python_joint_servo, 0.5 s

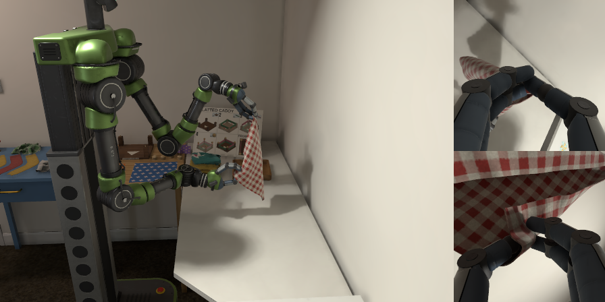R joints -46 -5 94 -74 -56 76, 551 -3 236, 90 -8 43, -42 16 89, 0, tips 0 -4 141, 12 5 144, -12 5 144. L joints -12 21 132 22 -78 142, 618 70 455, 68 -10 -73, 44 -73 52, 0, tips 0 3 142, 12 -4 145, -12 -7 146. Torso joints 666. Base. Camera 427 -1431 914, 5 92 -38, 100 -5 0
right.servo_j([-0.801, -0.093, 1.634, -1.297, -0.984, 1.327])
right.gripper.move(0.000)
right.move_thumb(0.000, -0.004, 0.141)
right.move_index(0.012, 0.005, 0.144)
right.move_middle(-0.012, 0.005, 0.144)
left.servo_j([-0.213, 0.374, 2.300, 0.384, -1.359, 2.483])
left.gripper.move(0.000)
left.move_thumb(0.000, 0.003, 0.142)
left.move_index(0.012, -0.004, 0.145)
left.move_middle(-0.012, -0.007, 0.146)
torso.move(0.666)
base.move(0.000, 0.000, 0.000)

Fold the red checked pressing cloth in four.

right.servo_j([-0.680, -0.261, 1.921, -0.930, -0.821, 0.875])
right.move_thumb(0.000, 0.014, 0.130)
right.move_index(0.012, -0.010, 0.136)
right.move_middle(-0.012, -0.011, 0.136)
left.servo_j([-0.131, 0.311, 2.324, 0.501, -1.327, 2.505])
left.move_thumb(0.000, -0.004, 0.139)
left.move_index(0.012, 0.001, 0.142)
left.move_middle(-0.012, 0.000, 0.142)
